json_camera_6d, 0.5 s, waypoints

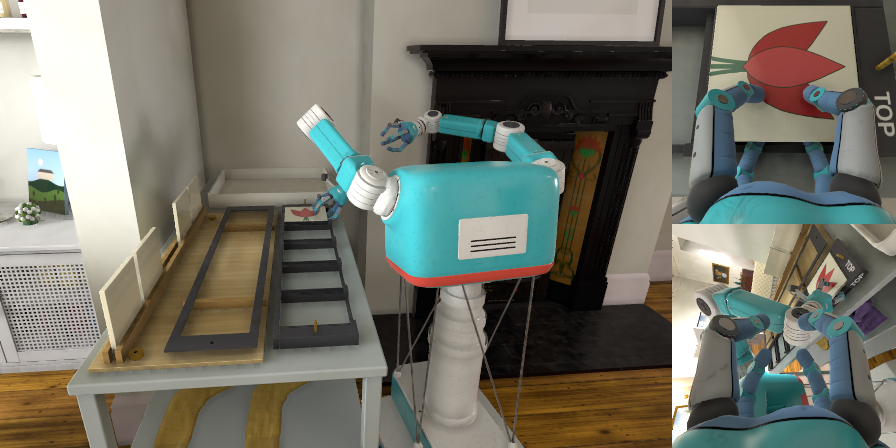R 190 -311 1604, -87 40 -28, 41 91 2, 42, tips 0 -27 123, 27 0 123, 0 28 123, -28 0 123. L -56 -40 1576, -71 68 19, -56 -71 43, 53, tips 0 34 123, 33 0 123, 0 -33 123, -33 0 123. Base. Camera 562, 0 -93 -36
{"right": {"position": [0.190, -0.311, 1.604], "rotation": [-0.267, 0.100, 0.959, 0.414, 0.910, 0.020], "gripper": 0.042, "thumb": [0.000, -0.027, 0.123], "index": [0.027, 0.000, 0.123], "middle": [0.000, 0.028, 0.123], "ring": [-0.028, 0.000, 0.123]}, "left": {"position": [-0.056, -0.040, 1.576], "rotation": [-0.424, -0.200, -0.883, -0.561, -0.707, 0.430], "gripper": 0.053, "thumb": [0.000, 0.034, 0.123], "index": [0.033, 0.000, 0.123], "middle": [0.000, -0.033, 0.123], "ring": [-0.033, 0.000, 0.123]}, "base": [0.000, 0.000, 0.000]}

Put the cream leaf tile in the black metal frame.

{"right": {"position": [0.190, -0.311, 1.604], "rotation": [-0.267, 0.101, 0.959, 0.414, 0.910, 0.020], "gripper": 0.042, "thumb": [0.000, -0.027, 0.123], "index": [0.028, 0.000, 0.123], "middle": [0.000, 0.029, 0.123], "ring": [-0.029, 0.000, 0.123]}, "left": {"position": [-0.028, -0.065, 1.569], "rotation": [-0.438, -0.190, -0.879, -0.574, -0.693, 0.436], "gripper": 0.046, "thumb": [0.000, 0.029, 0.123], "index": [0.029, 0.000, 0.123], "middle": [0.000, -0.029, 0.123], "ring": [-0.028, 0.000, 0.123]}, "base": [0.000, 0.000, 0.000]}
